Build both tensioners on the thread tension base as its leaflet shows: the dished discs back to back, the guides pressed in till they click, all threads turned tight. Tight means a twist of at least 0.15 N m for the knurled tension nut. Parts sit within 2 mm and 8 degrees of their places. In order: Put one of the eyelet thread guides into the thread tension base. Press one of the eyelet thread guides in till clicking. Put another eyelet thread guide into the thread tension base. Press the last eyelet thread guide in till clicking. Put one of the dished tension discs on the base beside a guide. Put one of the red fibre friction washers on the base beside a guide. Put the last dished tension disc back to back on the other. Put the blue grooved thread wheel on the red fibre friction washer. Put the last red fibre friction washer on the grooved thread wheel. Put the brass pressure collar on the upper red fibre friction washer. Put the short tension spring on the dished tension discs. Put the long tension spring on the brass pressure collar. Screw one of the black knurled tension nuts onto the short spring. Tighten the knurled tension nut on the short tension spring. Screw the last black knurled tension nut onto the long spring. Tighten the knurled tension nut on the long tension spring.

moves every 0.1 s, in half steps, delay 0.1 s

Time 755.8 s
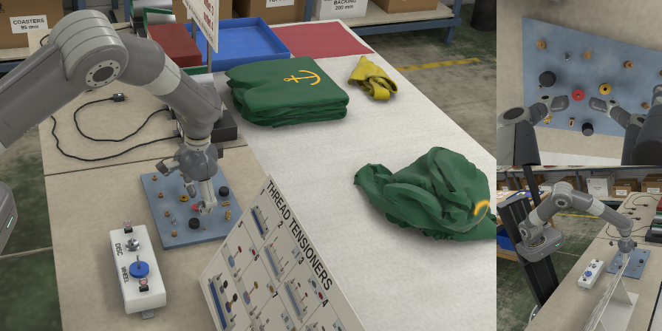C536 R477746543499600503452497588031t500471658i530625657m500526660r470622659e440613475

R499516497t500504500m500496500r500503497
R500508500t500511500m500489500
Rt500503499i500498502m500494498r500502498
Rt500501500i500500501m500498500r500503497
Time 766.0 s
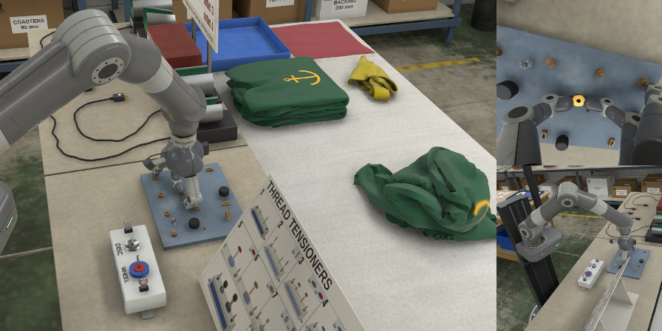C536 R468750553498600504452496588016t500479657i530616664m500518659r470612668e439616482

R501502494i500492505
R499494488498498499500i500492505r500497502
R496482478498496499500t500504498m500493497r500497502
R492472457498488499500
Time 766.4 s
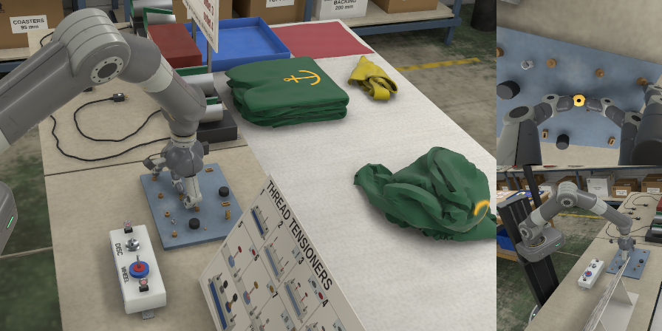C536 R468749552498600504452496587016t500479658i530614666m500518660r470609670e439616482

R485466435498482499500i500492505
R482464420498476499500i500492505r500499500
R480460410498472499500i500492505e475450428
R477460404497472501500i500492504r500498501
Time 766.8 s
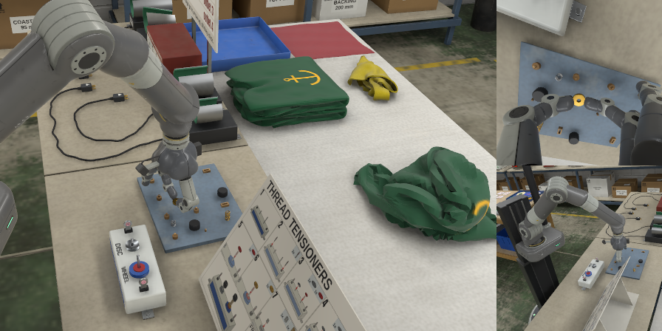C536 R465742537499600503439497579016t500479658i530605671m500518660r470607671e435607472

R478462402497474501500i500491504r500495503
R477464404498472499500i500493503r500494503
R477466404498472499500
R478466402497474501500r500497502
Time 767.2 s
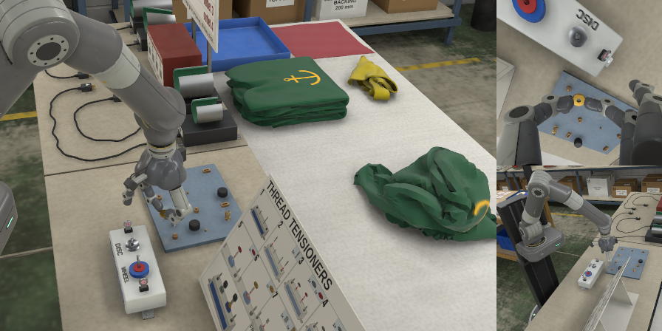C536 R460733516500600502424498565015t500479658i530595675m500518660r470601674e427595456

R479468400497474501500r500496502
R477472399497474501500
R476476401497474501500r500499500
R479484413497476501500r500499500
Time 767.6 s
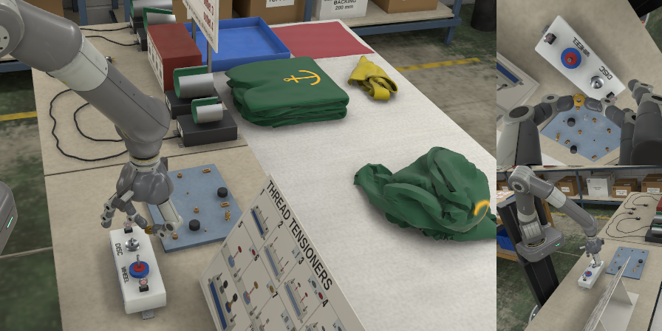C536 R455727494500600501412500548015t500479658i530594676m500518660r470597676e413586443

R484494428498480499500
R491510454500488500500r500497501
R496520478499496502500
R499514493m500494497
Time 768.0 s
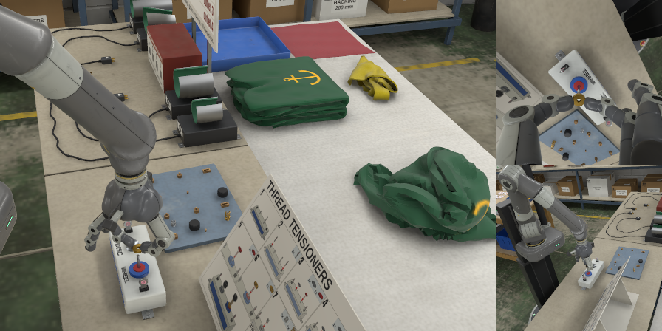C536 R452727480500600501407500536015t500479658i530594676m500518660r470595676e404583436

Rt500502498i500503499m500496498r500502499
R498500499t500502499i500508497m500497499r500507496
Ri500510495r500510495
Ri500509495r500510495
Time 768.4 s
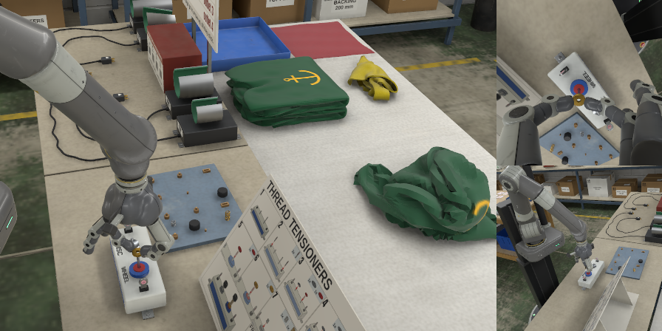C536 R452728480500600500407500536016t500479658i530600674m500518660r470599674e405583436

Ri500507496m500497498r500507496
hold
R498502499i500503498r500503498
R500506500
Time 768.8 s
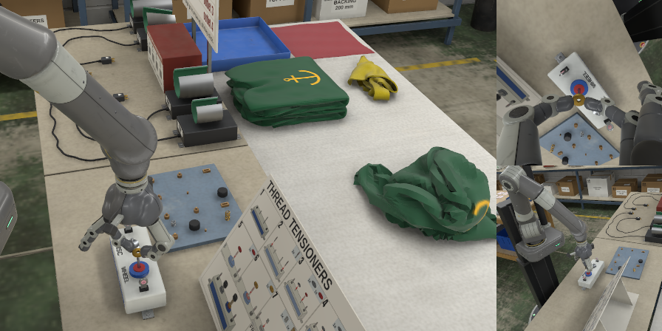C536 R452728480500600500407500536016t500479658i530608670m500518660r470607670e405583436

R501508503
R502508501
R500508500
hold
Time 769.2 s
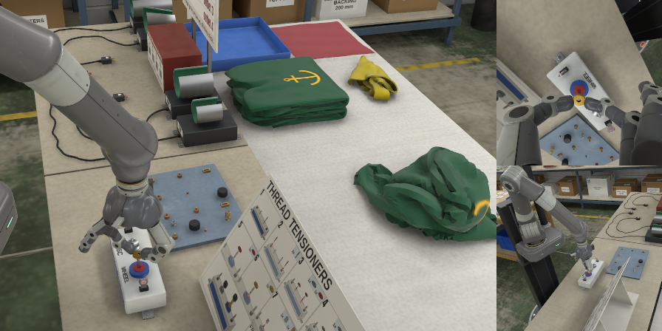C536 R452730480500600500407500536015t500479658i530609669m500518659r470609669e407584436

R500502500
hold
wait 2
R500510500
R500520500
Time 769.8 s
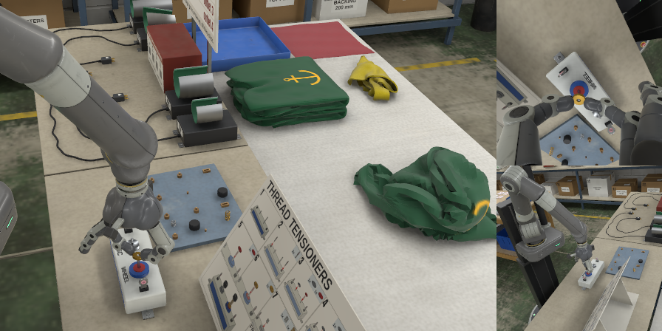C536 R452731480500600500407500536015t500479658i530609669m500517659r470609669e408585436

R500528500
R500528500
R500522500
R500514500m500498499
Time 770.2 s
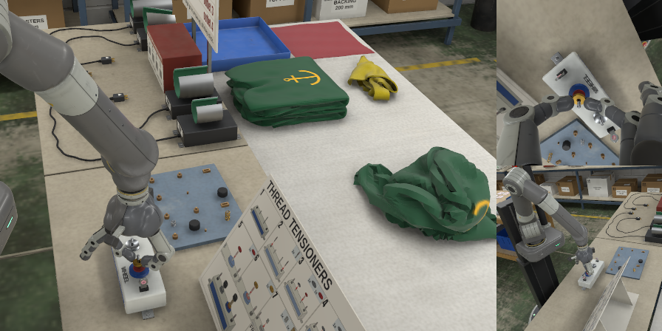C536 R452736480500600500407500536015t500479658i530609669m500517659r470609669e413587436

R500506500t500501500m500499500
Rt500499500m500501500
Rt500497500m500502500
Rt500496500m500504500
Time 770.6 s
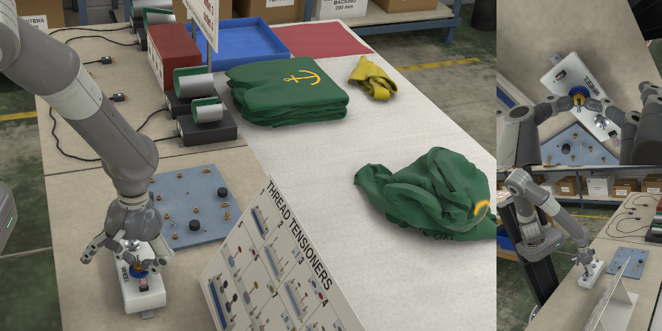C536 R452738480500600500407500536015t500479658i530609669m500518659r470609669e415588437

Rt500495500i500507495m500506500r500507495
Rt500496500i500511492m500505501r500511492
Ri500511492r500511492
R500498500i500508494r500508494
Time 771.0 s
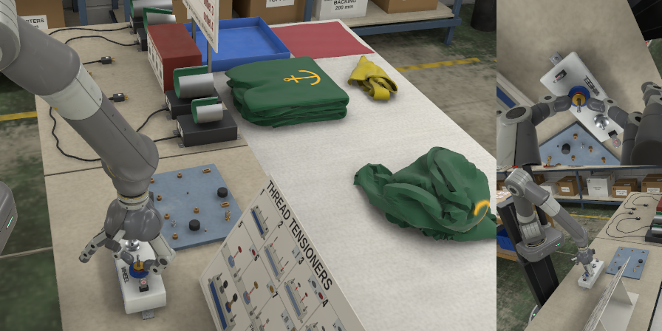C536 R452738480500600500407500536025t500475658i530615665m500523659r470614665e414588437

R500488500i500506496r500506495
R501480507t500503500i500504497m500497500r500504496
R507482529500510500500t500503499i500500499m500497499r500501499
R514490553500520500500t500503500i500500499m500497500r500502499
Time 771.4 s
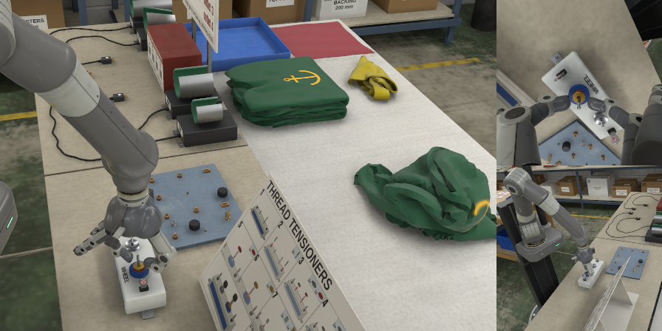C536 R452736480500600500407500536026t500474658i530624657m500524660r470623658e413587437

R518500569501528503500t500501499i500500499m500498499r500500501
R519504574501532503500t500501500i500502499m500500501r500501500
R519506574502532501500i500500501m500498499r500499501
R519508574502532501500i500501500m500500501r500500499
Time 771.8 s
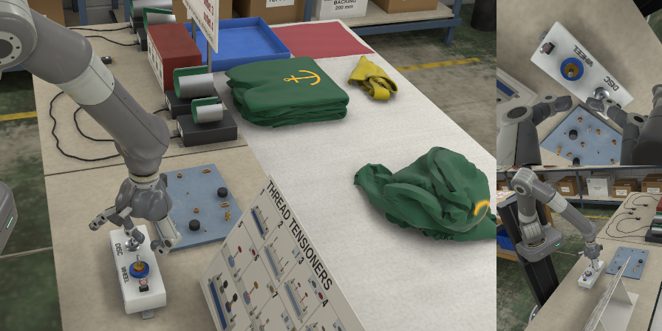C536 R455735494499600500416499554021t500477657i530624657m500521660r470625657e418590444

R519510574502532501500r500501499
R519510574502532501500r500502498
R519512574502532501500r500504496
R517514573501532498500r500503497
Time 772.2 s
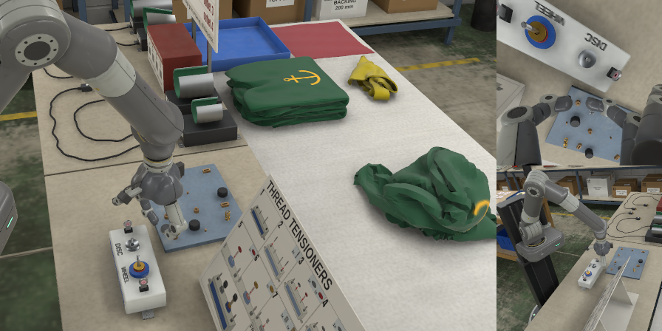C536 R460737511498600502433497574021t500477658i530624658m500521660r470622659e426595454

R518514569503530499500r500503497
R515514560503526499500r500504496
R510518540501516498500r500504496
R504518522501506498500
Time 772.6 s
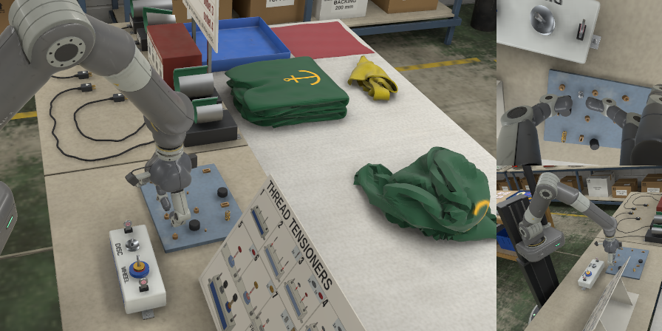C536 R464740526498600503452497587021t500477658i530624658m500521661r470622659e431600464

R502510508
R500502500502500501500
Rr500503498
R500500500
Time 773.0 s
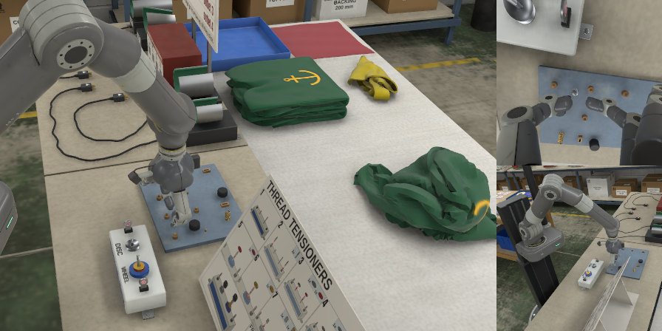C536 R464743529498600503454497589021t500477658i530624658m500521661r470622659e433602467

R500502500
R500510496500494500500
R500518491500490500500
R500524491501490498500
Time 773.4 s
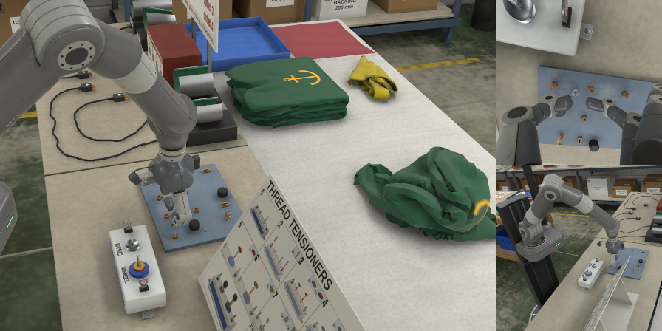C536 R464744529498600503453496588021t500477658i530624658m500521661r470624657e433603467

R501526494501492498500
R499524497500496500500
R501518498t500504500i500501499m500496500
R499516497t500505500
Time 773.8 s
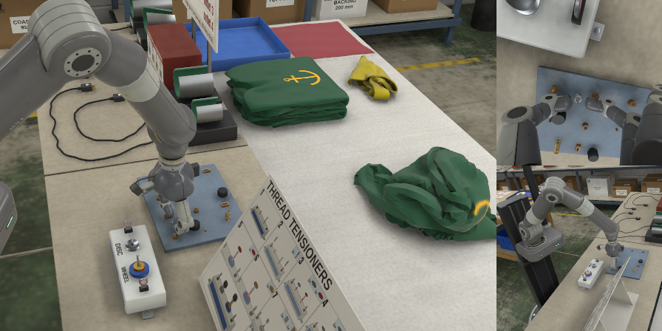C536 R464748528498600504448496585019t500477658i530624658m500519658r470625657e436605467

hold
Rt500504500m500499503
Rt500503500m500499503
Rt500504500m500499503
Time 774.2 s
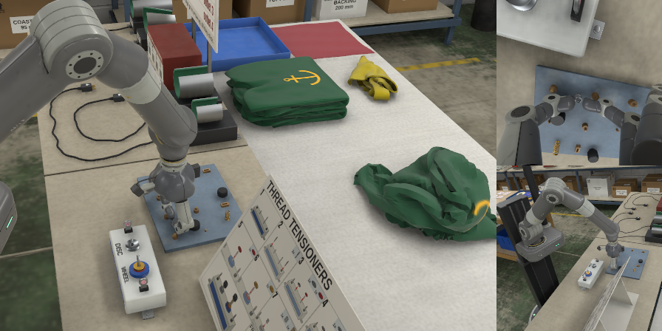C536 R465749528498600505448495585010t500481658i530623659m500515657r470625657e436606467

Rm500499503
Rt500500499m500502502
Rt500501498i500499500m500499500r500496503
R497508494i500497503r500493506
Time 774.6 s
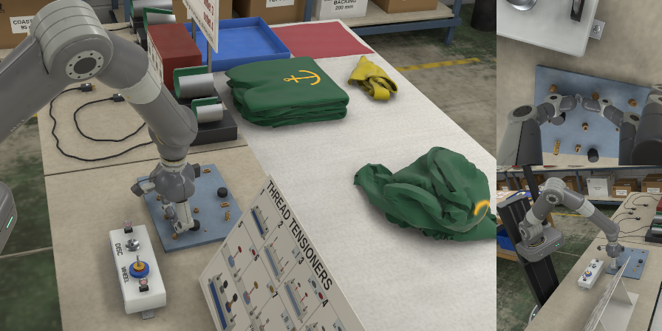C536 R465749528498600505448495585007t500484658i530623659m500514658r470625657e436606467

R495498493t500502499i500496503m500498501r500493506e497496496
R492484489496496498500i500497502r500493505
R486466476498490499500i500497502m500497500r500492506
R479454464500486500500t500502500i500492506m500496499r500492505
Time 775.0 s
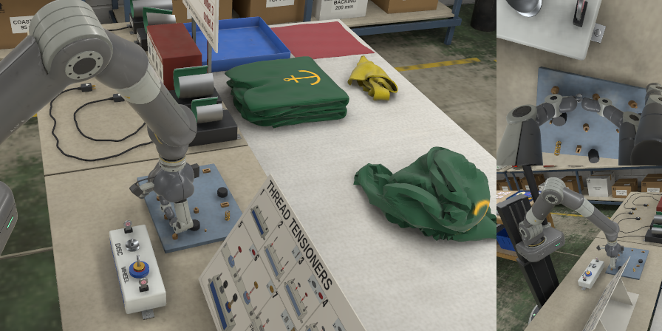C536 R464748527498600503447496585006t500484657i530617663m500514658r470617663e435605466

R470452443502482501500i500492506m500497499r500492505
R463454430501478503500i500492505m500496498r500492505
R457458424501476503500t500503499i500494504r500493504
R457466424501478503500i500494504m500495497r500492504
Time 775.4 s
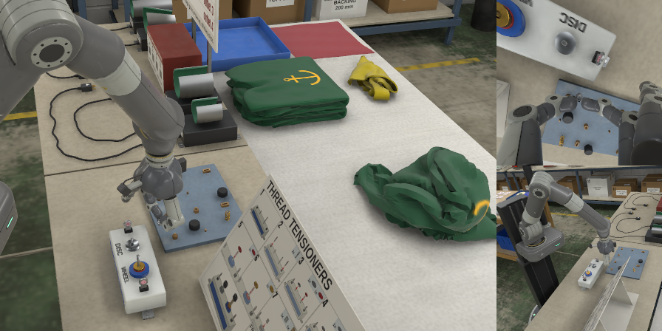C536 R458738515498600504436495577006t500484658i530609669m500513659r470607670e426595455

R460476431501480503500t500504498i500493504m500494497r500492504
R468486442499484502500i500496502r500494503
R479500464499492502500i500498501m500493497r500495503
R489512483i500497501
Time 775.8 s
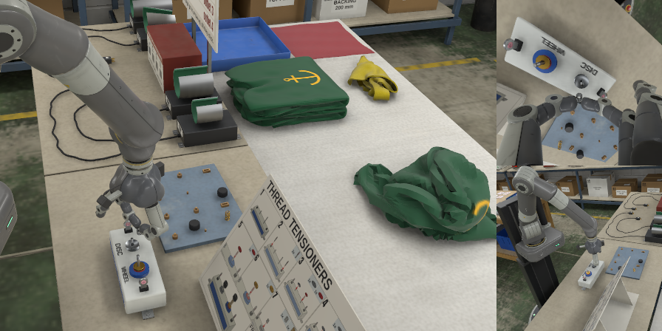C536 R449732500497600504425495566005t500484658i530601674m500513659r470598674e415587445

R497512494499498502500t500504499m500494497
Rt500502499m500496498r500501500
Ri500501499m500497498r500505498
Rt500502499i500505497r500508496
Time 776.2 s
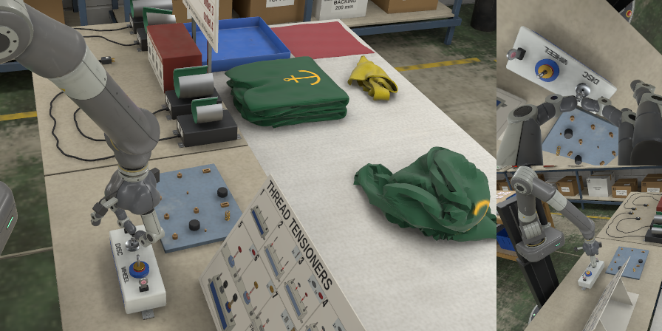C536 R448734498496600504424494564005t500484658i530598675m500513659r470596676e415588444

R500500500i500507496r500508496
R496502503500502500500i500506497r500506496
R493504508
R494506506
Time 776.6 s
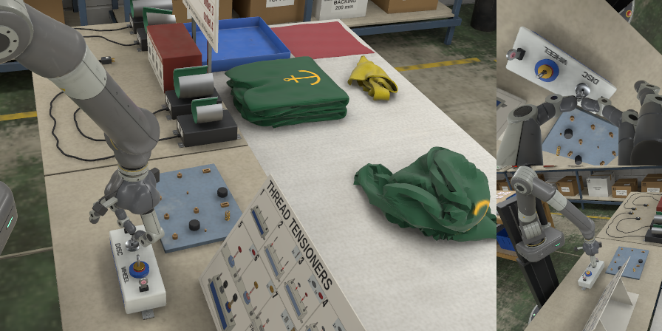C536 R447734498496600504424494565005t500484658i530605671m500513659r470604672e416588444

R497508501i500501499r500502499
R500508500
R500506500
R500504500
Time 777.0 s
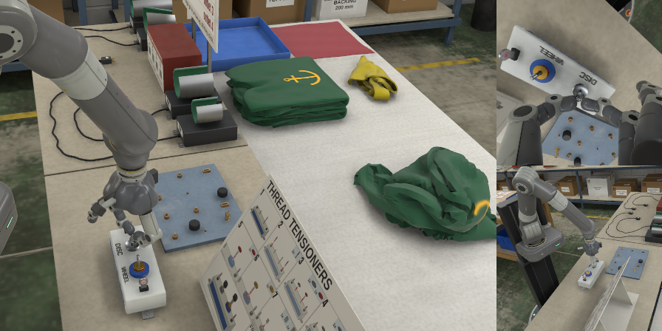C536 R446735499496600504424494565005t500484658i530606670m500513658r470607670e417588445

hold
hold
R501508498i500498502m500496499r500497502
R501516498t500503498i500494503m500495498r500494503
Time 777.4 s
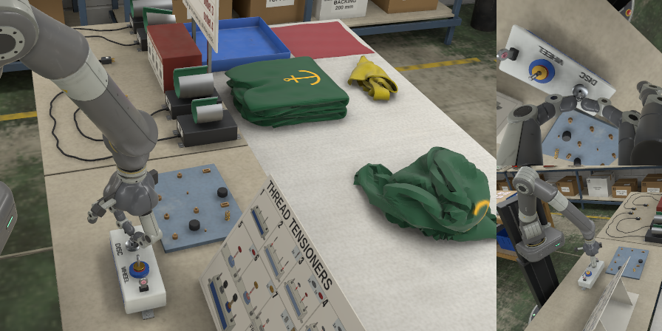C536 R446736499496600504424494565005t500484658i530607670m500513658r470607670e417589445

R501518498t500503499i500492504m500495499r500493504
R501518498t500502500i500497501m500496499r500497501
R501514498t500500501i500503499m500497499r500502499
Rt500498501i500506497m500500499r500505498
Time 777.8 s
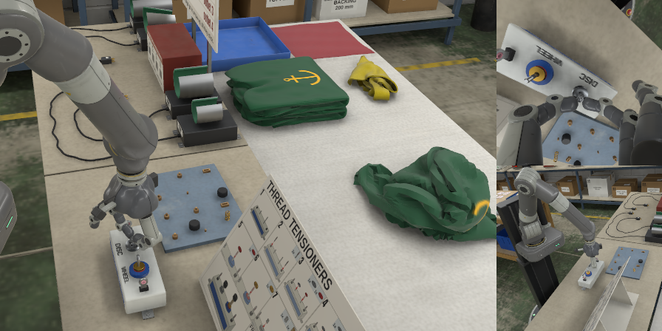C536 R446738499496600504424494565005t500486657i530600673m500515659r470601673e419590446

Rt500496501i500504498m500501499r500504498
Rt500495500m500503499
Rt500494500m500504499
R500500500t500496500
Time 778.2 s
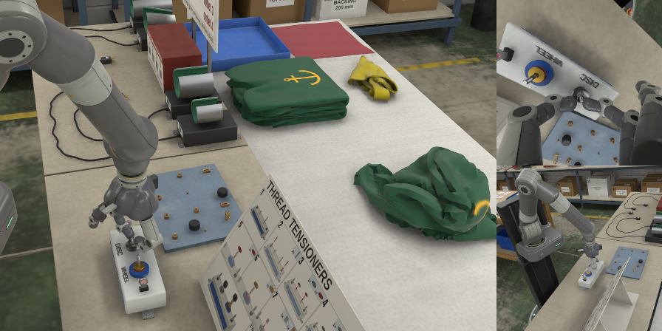C536 R446739499496600504424494565010t500483658i530605671m500516658r470605671e419590446

Rt500496500i500507496m500502501r500507495
R500498500i500513492r500513491
R502488501i500514490m500501501r500513491
R508478507i500510492m500501501r500512492
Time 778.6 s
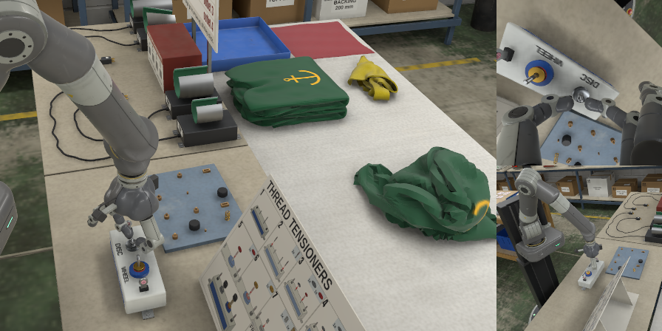C536 R447739499496600504424494565017t500478657i530613667m500519659r470611667e419590446

R526482519500504500500r500508494
R548490533500510500500t500499500i500503497m500501501
R567498545500516500500i500505496r500502498
R578502553498518499500i500503497
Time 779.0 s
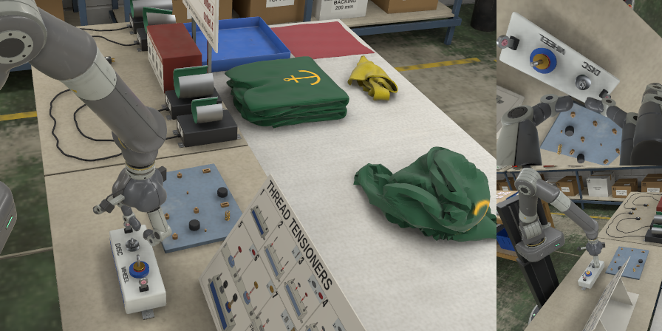C536 R452735503496600504427494568019t500478657i530618663m500520660r470624658e420591446

R581504557498518499500i500507494m500501500
R580506559498518499500i500505496
R581508557499518497500
R581510557499518497500i500503497
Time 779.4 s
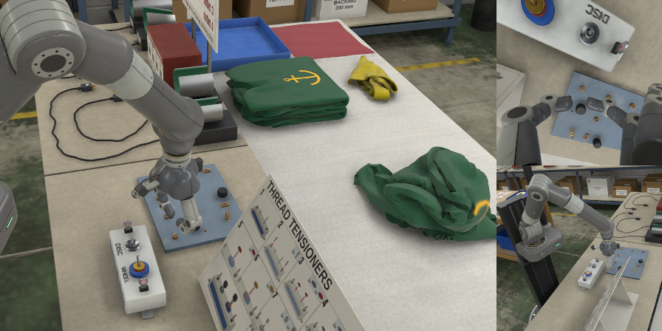C536 R470736515496600503437495577020t500477657i530622659m500521660r470624657e431599454

R581512557499518497500
R579514556501518498500i500501499
R567514548501514498500
R554514538499512497500
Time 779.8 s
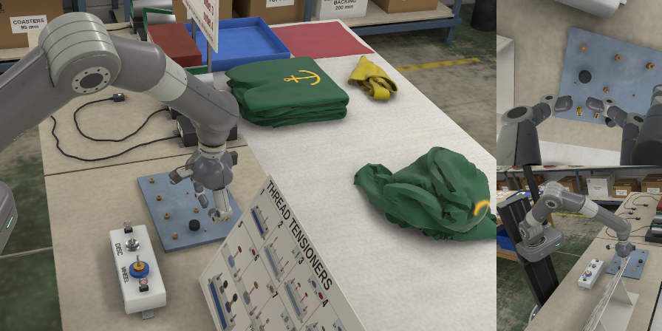C536 R488739528497600503449496586021t500477657i530625657m500521660r470624657e441611463

R539514525500508496500
R521516516
R511510506
R502502501501500498500
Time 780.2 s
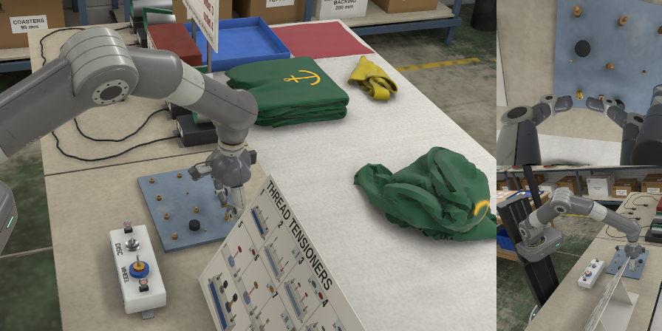C536 R497742534498600503454497589021t500477657i530625657m500521660r470624657e445618469

hold
hold
R500510500
R499520502
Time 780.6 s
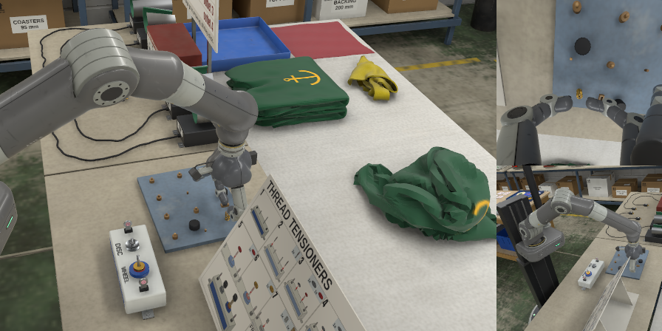C536 R497742535499600503454497589021t500477657i530625657m500521660r470624657e445618469

R497526501
R497526501
R498522499
R500516500t500504500m500496500
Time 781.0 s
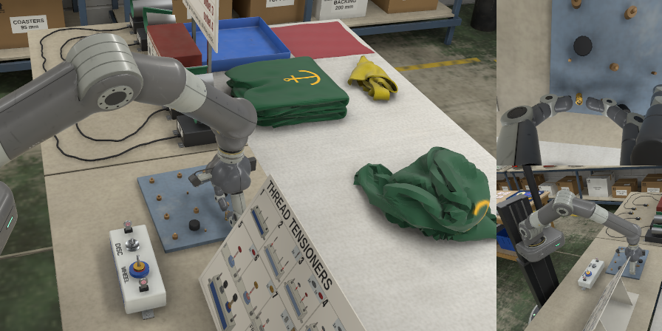C536 R497748535499600503454497589021t500477657i530625657m500521660r470624657e447621471

R500508500t500505500m500495500
Rm500495500
Rt500503500m500495500
Rt500503500m500496500
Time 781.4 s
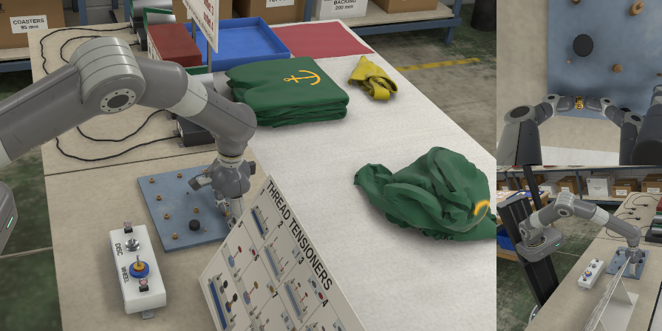C536 R497750535499600503454497589013t500481657i530625657m500517660r470624657e447622471

Rt500500501m500499500
Rt500500499i500499501m500498498r500499501
Rt500501498i500494505m500495497r500494505
Rt500503497i500493506m500493496r500493506
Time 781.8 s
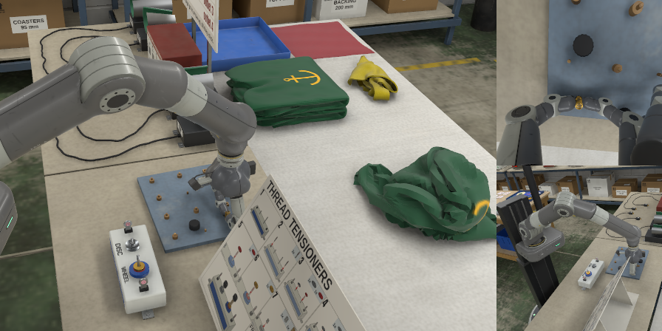C536 R497750535499600503454497589010t500482658i530625657m500515660r470624657e447622471

R498498499i500493506r500492506
R496490495t500504499i500492506m500494498r500492506
R489480487500498500500t500504499i500492506r500492506
R477472472502494501500i500492506r500492505
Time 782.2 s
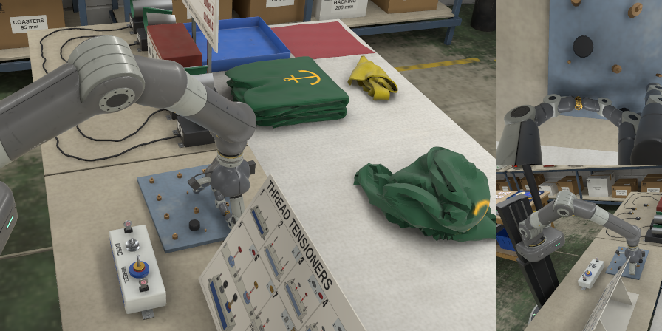C536 R496749534499600503454497589008t500482657i530616664m500513659r470615664e447621470

R465466456502488501500i500492505m500493497r500492505
R453464440499486502500t500504499i500492505r500492505
R446462432499484502500r500492505e464446440
R441462429501482503500i500494503r500492504e459444437
